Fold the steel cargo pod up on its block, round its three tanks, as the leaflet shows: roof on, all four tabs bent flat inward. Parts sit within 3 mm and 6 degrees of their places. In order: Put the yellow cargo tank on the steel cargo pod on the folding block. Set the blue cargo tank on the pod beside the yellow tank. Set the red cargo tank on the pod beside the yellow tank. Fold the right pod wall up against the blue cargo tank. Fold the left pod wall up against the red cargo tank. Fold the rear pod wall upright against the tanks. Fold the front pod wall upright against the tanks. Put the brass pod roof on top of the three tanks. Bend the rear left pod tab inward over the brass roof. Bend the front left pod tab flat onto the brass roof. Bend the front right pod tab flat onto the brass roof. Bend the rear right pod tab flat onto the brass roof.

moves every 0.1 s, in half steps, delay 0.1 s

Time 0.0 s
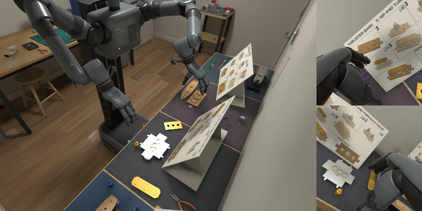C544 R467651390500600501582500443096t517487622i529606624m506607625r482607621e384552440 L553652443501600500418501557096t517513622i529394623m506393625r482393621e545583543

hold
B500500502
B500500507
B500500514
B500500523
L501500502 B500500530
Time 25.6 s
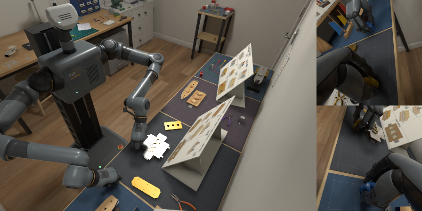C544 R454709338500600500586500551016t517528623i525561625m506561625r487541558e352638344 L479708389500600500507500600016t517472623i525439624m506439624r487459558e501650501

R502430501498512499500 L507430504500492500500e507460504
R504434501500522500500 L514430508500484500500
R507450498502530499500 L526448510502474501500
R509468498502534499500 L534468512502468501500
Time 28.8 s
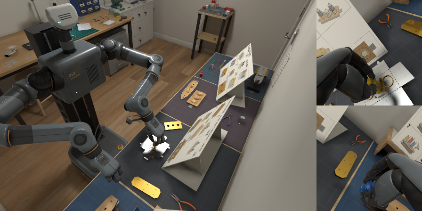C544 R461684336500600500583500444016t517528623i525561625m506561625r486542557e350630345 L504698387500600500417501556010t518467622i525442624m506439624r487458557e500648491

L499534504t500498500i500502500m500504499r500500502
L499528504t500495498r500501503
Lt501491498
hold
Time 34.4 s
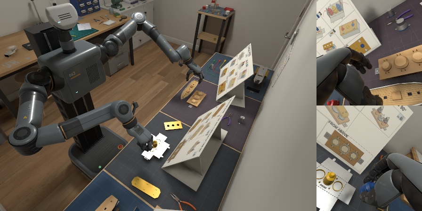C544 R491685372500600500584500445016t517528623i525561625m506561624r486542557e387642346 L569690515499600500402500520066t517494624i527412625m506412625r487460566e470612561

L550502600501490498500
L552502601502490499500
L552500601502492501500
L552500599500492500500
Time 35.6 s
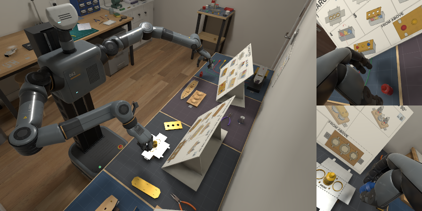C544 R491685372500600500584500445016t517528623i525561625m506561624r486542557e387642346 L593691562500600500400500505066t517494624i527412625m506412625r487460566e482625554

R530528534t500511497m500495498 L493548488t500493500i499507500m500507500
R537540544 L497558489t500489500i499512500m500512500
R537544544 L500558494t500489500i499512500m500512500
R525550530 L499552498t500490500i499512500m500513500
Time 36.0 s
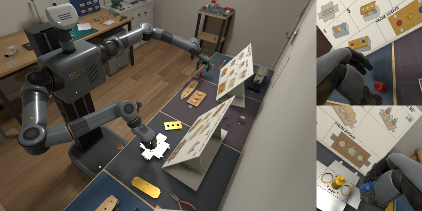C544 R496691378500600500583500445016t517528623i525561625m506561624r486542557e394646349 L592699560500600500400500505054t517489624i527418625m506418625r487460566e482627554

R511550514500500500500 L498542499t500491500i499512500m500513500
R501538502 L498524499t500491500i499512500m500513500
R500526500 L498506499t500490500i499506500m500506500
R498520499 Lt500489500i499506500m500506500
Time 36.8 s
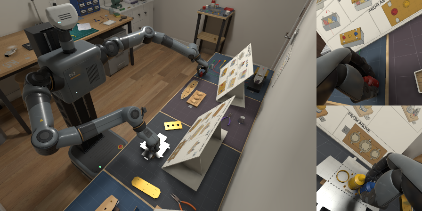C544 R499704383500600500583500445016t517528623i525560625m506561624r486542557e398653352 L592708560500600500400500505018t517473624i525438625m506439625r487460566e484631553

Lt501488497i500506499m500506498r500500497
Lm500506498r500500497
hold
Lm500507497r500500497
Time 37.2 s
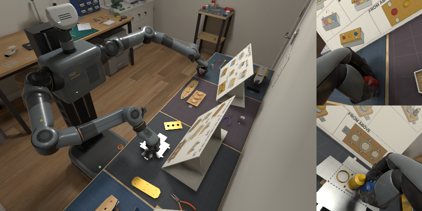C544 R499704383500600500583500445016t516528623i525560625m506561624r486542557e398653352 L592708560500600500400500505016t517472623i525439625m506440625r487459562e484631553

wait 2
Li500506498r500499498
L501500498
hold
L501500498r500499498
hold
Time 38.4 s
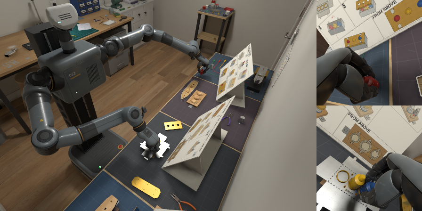C544 R499704383500600500583500445017t516527624i525561625m506561625r486542557e398653352 L592700559500600500400500505016t517472623i525440625m506440625r486458556e483628554

R500476500t500498500i500502500m500502500e503482497 L473444448499506502500
R499450498t500498500i500503500m500502500 L459468421499508502500
R487434486t500494500i501507500m500508500r500499501 L450486408500510500500
R475434472t500490500i501513500m500512500r500499505 L447494403498510499500
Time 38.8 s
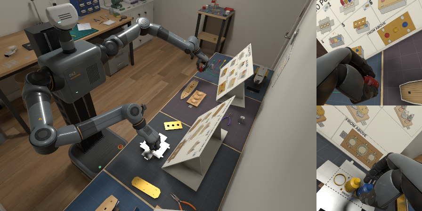C544 R499697382500600500584500445022t516525624i525564625m506564625r486542557e398650351 L586690546500600501400500509016t517472623i525440625m506440625r486458556e477619558

R454454449t500485500i502517500m500516500r500498506 L450496402498510501500
R439476430t500486500i501516500m500515500r500498506 L450496402499510502500
R430490419t500492500r500499505e408474471 L448496399500510500500
R431490417 L448496401500510500500
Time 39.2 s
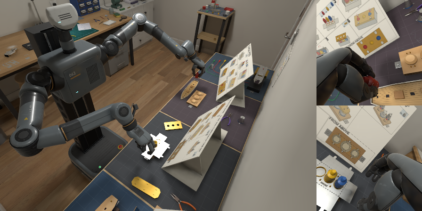C544 R489688370500600500584500445056t516510624i527582625m506582625r487540563e387645346 L575689525500600500401500516016t517472623i525440625m506440625r486458556e471613561

R432490420m500502500 L449498404499510502500
R431490421r500500501 L450498406498510501500
R433490422 L451498404498510499500
R435492423 L449496404500510500500
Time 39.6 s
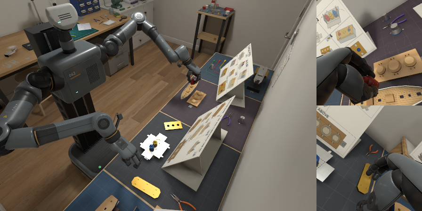C544 R474686353500600500584500445060t516508624i527585625m506585625r487540566e366639343 L564688504500600500403500524016t517472623i525440625m506440625r486458556e470612561

R446494436 L449496404499510502500
R461494455 L450496402499510502500
R482496476 L451498404500510500500
R496500493 L451498404500510500500
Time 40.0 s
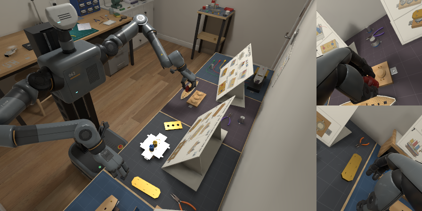C544 R463685340500600500584500445060t516508624i527585625m506585625r487540566e352632344 L553688483500600500405500531016t517472623i525440625m506440625r486458556e474615559

L451498404499510502500e537526473
Re500490500 L450496402498510501500
L450494402498510499500
L449498404500510500500
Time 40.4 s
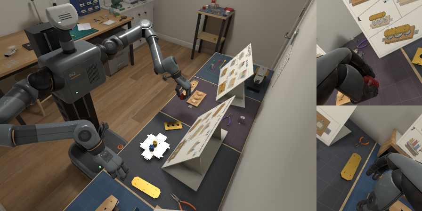C544 R464685340500600500584500445060t516509624i527585625m506585625r487540566e352631344 L541687460500600500408500538016t517472623i525440625m506440625r486458556e483623552

L451496404500510500500
L451498404500510500500
L449496404500510500500
L449496404500510500500e541532431
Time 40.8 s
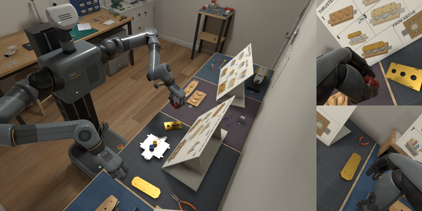C544 R464685340500600500584500445060t516509624i527585625m506585625r487540566e352631344 L530686439500600500411500545016t517472623i525440625m506440625r486458556e493632540

L450496402500510500500e538526419
L451498404500510500500
L449496404498510499500
L452498409498510499500
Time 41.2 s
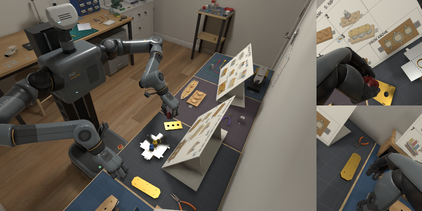C544 R464685340500600500583500445060t516509624i527585625m506585625r487540566e352630344 L521686420500600500414500551016t517472623i525440625m506440625r486458556e499636527

L461498426500508500500
L472498448500506500500
L485498473
hold
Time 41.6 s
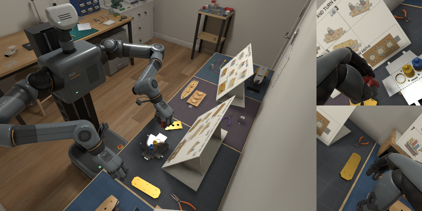C544 R464685340500600500583500445060t516509624i527585625m506585625r487540566e352630344 L513685406500600500417500555016t517472623i525440625m506440625r486458556e502640512

hold
hold
hold
hold
R498500499
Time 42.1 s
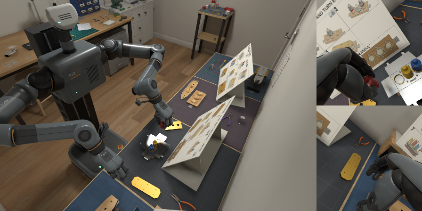C544 R464685340500600500584500445060t516509624i527585625m506585625r487540566e352630344 L513685405500600500417500555016t517472623i525440625m506440625r486458556e502641511

hold
hold
L498498499
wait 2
L492512479
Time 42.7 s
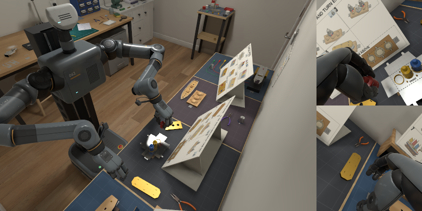C544 R463685340500600500584500445060t516509624i527585625m506585625r487540566e352630344 L513685405500600500417500555016t517472623i525440625m506440625r486458556e502641511

L483526459e501510454
L478536448
L478538448
L483546466
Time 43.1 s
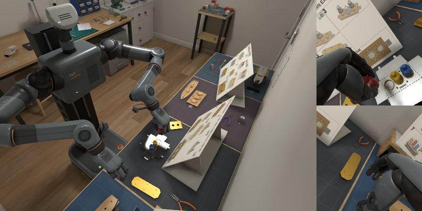C544 R463685340500600500583500445060t516509624i527585625m506585625r487540566e352630344 L510691397500600500417499555016t517472623i525440625m506440625r486458556e502643503

L491548487
L499538498
L500526500
L500518500
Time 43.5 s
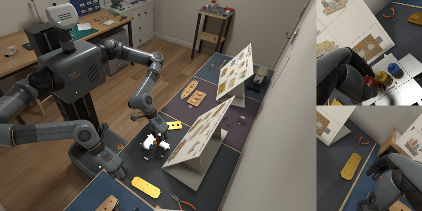C544 R463685340500600500584500445060t516509624i527585625m506585625r487540566e352630344 L508700393500600500417500555016t517472623i525440625m506440625r486458556e501648498

L500516500
L500510500
hold
hold
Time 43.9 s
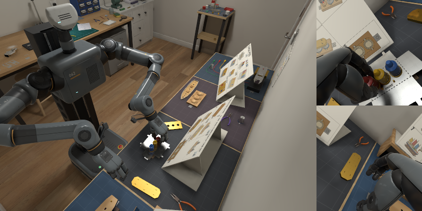C544 R463685340500600500584500445060t516509624i527585625m506585625r487540566e352630344 L508703393500600500417500555016t517472623i525440625m506440625r486458556e500650498

R510502507503492497500 Lt501495499i500503499m500503499
R520504516505482491500 Lt500501500i500501500m500501500
R531508524508474488500 Li500499500m500499500
R537508530509470484500 L500496500t500501500i500498500m500498500
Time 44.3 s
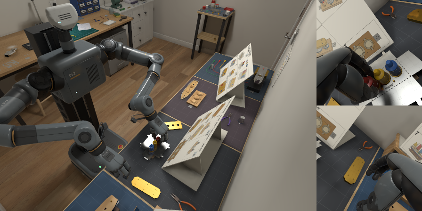C544 R466686343504600503588498453060t516509624i527585625m506585625r487540566e352631344 L508703393500600500417500555018t517474624i525439625m506440625r486458556e500650498

R540508533509468484500 L500474500t500501500i500497500m500497500
R540510533509468484500 L501446502498502499500t500502500i500497500m500497500e507470506
R540510533509466482500 L504432509494510500500t500508500i501489500m500489500r500501504
R541510531509466482500 L506434521491518502500t500513500i501485500m500485500r500502506
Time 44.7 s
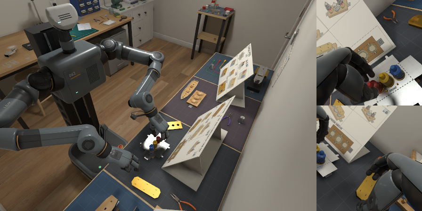C544 R476688350514598512596489475060t516509624i527585625m506585625r487540566e354634343 L508695394500600499418501557023t517476624i525436625m506436625r486458556e501647499

R541510531509468482500 L511450528487524502500t500517500i502482500m500482500r500503507
R541508531509468482500 L513468533482530503500i501487500m500486500r500501506
R541510531509466484500 L515480536480534503500t500506500r500500504
R541510531509466484500 L513484535480534503500t500501500r500499503
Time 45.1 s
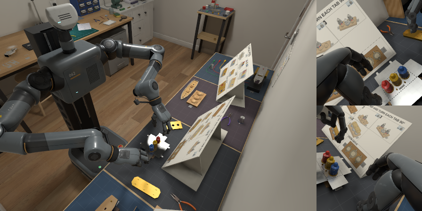C544 R485690357523595523597477498060t516509624i527585625m506585625r487540566e360638343 L510686399497599488430507571059t517492624i527417625m506416625r487460564e502643512

R543510531509466484500 L511486532480532503500t500499500
R541512531509468484500 L510490530480532503500
R539516530508470486500 L509494526480532503500e485474552
R537522532508472488500 L504496522480532503500e485472544
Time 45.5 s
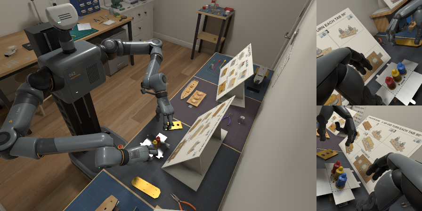C544 R494692364527590536592465519060t516509624i527585625m506585625r487540566e370646343 L513683406492597476449517585060t517492624i527415625m506415625r487460566e498640528

R529528529505482491500 L499500516480532503500e490480528
R519532522 L495506511480534503500e495486517
R509522513 L489512503480534503500
R503508503501500498500 L483518493482532503500
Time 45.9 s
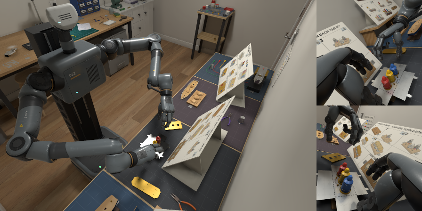C544 R500698370527587541587460527060t516509624i527585625m506585625r487540566e378655346 L512684409483592465471529591060t517492624i527415625m506415625r487460566e496635535

L477526487482530503500
R498500499500500500500 L476532483485526502500
L478536481489518501500
L482534482
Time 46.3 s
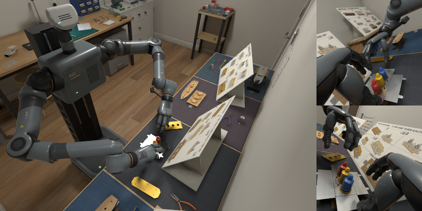C544 R500698370528587542587459527060t516509624i527585625m506585625r487540566e378656347 L507689405473587459489540591060t517492624i527415625m506415625r487460566e497641532

R500500500 L491522489
L495508496
hold
hold
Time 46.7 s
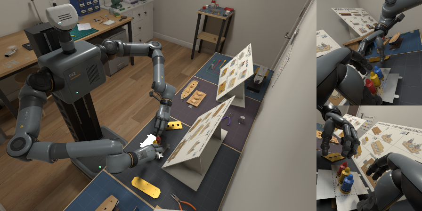C544 R500698370528587542587459527060t516509624i527585625m506585625r487540566e378656347 L505693403472587458491541591060t517492624i527415625m506415625r487460566e497645530

hold
hold
R498520499 L499510502
R499540502 L498520506
R502540507 L499524504
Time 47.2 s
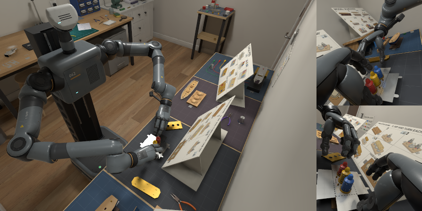C544 R500700370528587542587459527060t516509624i527585625m506585625r487540566e378657347 L505694403473587458491541591060t517492624i527415625m506415625r487460566e497645530

R507524510 L501518502
R508504515t501500500 L500510500
R510484515 Lm500502500
R511472514
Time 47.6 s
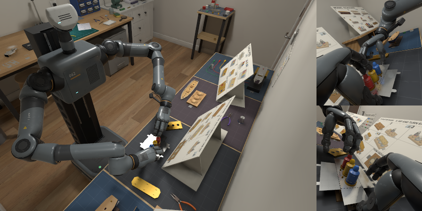C544 R501705372527587542587459527061t516507624i527585625m506585625r487540566e380660348 L505697404473586458491541591061t517492624i527415625m506413625r487460566e497647530

R510472515
R511476518t501503500 Lm500503500
R512480516
R512482516e511486499 L499506502502502501500m500503500
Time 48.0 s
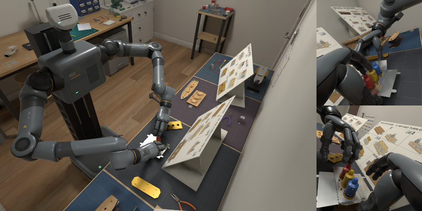C544 R503700375527587541587459527061t516507624i527585625m506585625r487540566e381658348 L505697404473586458491542590061t517492624i527415625m506413625r487460566e497647530

R511486514t502503500e509486498 Lm500503500
R506492508
Lm500504500
hold
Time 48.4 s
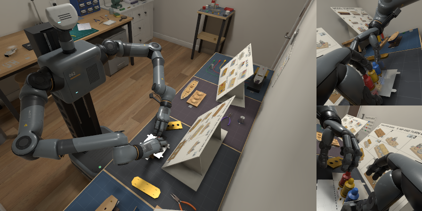C544 R505697378527587542587459527060t517508623i527585625m506585625r487540566e383655347 L505697404473586458492542590061t517492624i527415625m506414624r487460566e497648530

hold
R488488492 L509490498m500504500
R475478486t500502500 L521480494
R459484498t499500500 L542484485m500502500e506504479
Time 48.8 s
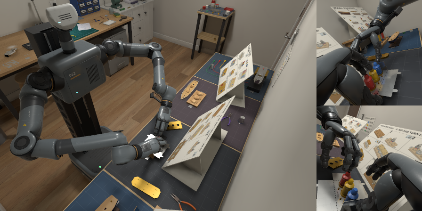C544 R502694377528587541587459527058t518510623i527585625m506585625r487540566e380654346 L507695403472587458492541591059t517492624i527415625m506417624r487460566e497647529

R448496514t499499500 L558502480m500498500e509516463
R446502522 L559520478
R450506521 L549530481
R466510515t500499500 L529540492m500499500
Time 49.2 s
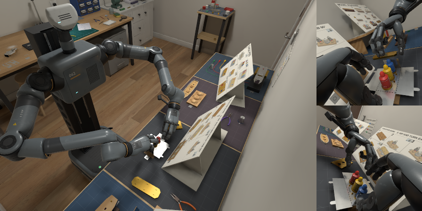C544 R492694380528587541587459527059t517509624i527585625m506585625r487540566e372652345 L517698399472587459492541591060t517492624i527415625m506416624r487460566e498651523

R483514509 L509544496
R494518505 L496534493
R498518501 L490514485
R500512500 L488492484
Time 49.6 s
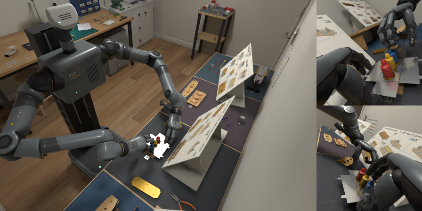C544 R489697381528587541587459527060t517509624i527585625m506585625r487540566e368652344 L519705398472587459492541591060t517492624i527415625m506415624r487460566e497657519

L489478486
L491472487t501498500
L490474485
Rm500498500 L489478482t501497500
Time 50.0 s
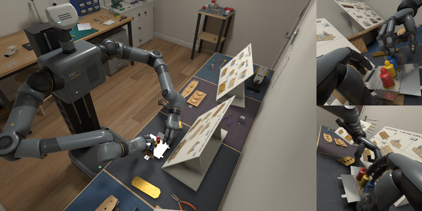C544 R489698381528587541587459527060t517509624i527585625m506586624r487540566e368653345 L517701395472587459492541591061t516493623i527415625m506415624r487460566e498655518

L489482482t501497500e507480490
L488486484e504486493
L491488487t501497500e502494494
L495492490t502497500e501496496
